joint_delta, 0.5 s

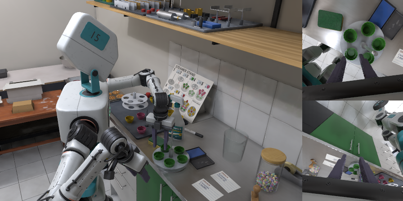R joints 134 114 -88 131 120 -105 -17, 263 -368 212, 34 37 -86, -73 68 1, 44. L joints 101 3 -89 92 99 -93 -31, 388 -52 110, 3 3 -100, 86 -50 1, 44. Torso joints 386. Base. Camera 197 -1117 878, 12 89 -43, 99 -12 2

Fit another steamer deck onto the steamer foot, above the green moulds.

R500499501500500499501500 L537699541737546450426500
